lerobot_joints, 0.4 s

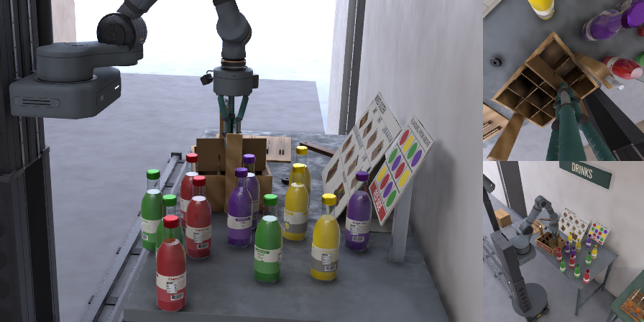R joints -41 48 31 128 -6 25 -24, 473 70 158, 0 0 -100, 20 -98 0, 7. Torso joints 820. Base. Camera 660 -1590 660, -9 95 -31, 99 11 3
{"j1.pos": -41.2, "j2.pos": 47.7, "j3.pos": 31.0, "j4.pos": 127.5, "j5.pos": -6.3, "j6.pos": 24.7, "j7.pos": -24.0, "grip.pos": 6, "t1.pos": 819.8, "forward.pos": 0.0, "left.pos": 0.0, "turn_left.pos": 0.0}

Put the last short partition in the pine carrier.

{"j1.pos": -41.8, "j2.pos": 48.5, "j3.pos": 36.4, "j4.pos": 127.5, "j5.pos": -4.8, "j6.pos": 18.6, "j7.pos": -22.6, "grip.pos": 0, "t1.pos": 819.8, "forward.pos": 0.0, "left.pos": 0.0, "turn_left.pos": 0.0}
